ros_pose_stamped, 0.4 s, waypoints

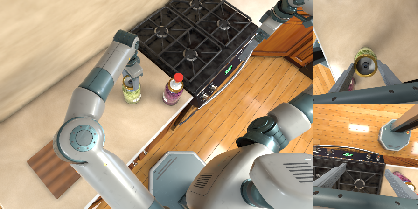R 335 -502 328, 0 0 -100, 0 100 0, 128. L 631 -60 183, 0 0 -100, 99 -11 0, 72. Base. Camera 306 179 913, 20 -31 -93, -71 -70 8
right_pose: {position: {x: 0.3351, y: -0.5020, z: 0.3282}, orientation: {x: 0.000, y: -1.000, z: -0.001, w: 0.001}}
right_gripper: {position: 0.1280}
left_pose: {position: {x: 0.6315, y: -0.0603, z: 0.1830}, orientation: {x: -0.746, y: -0.666, z: 0.000, w: 0.000}}
left_gripper: {position: 0.0725}
base: {forward: 0.0000, left: 0.0000, turn_left: 0.000}

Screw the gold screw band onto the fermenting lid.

right_pose: {position: {x: 0.3350, y: -0.5017, z: 0.3283}, orientation: {x: 0.000, y: -1.000, z: -0.001, w: 0.001}}
left_pose: {position: {x: 0.6313, y: -0.0607, z: 0.1752}, orientation: {x: -0.745, y: -0.667, z: 0.001, w: 0.000}}
left_gripper: {position: 0.0625}
base: {forward: 0.0000, left: -0.0001, turn_left: 0.000}
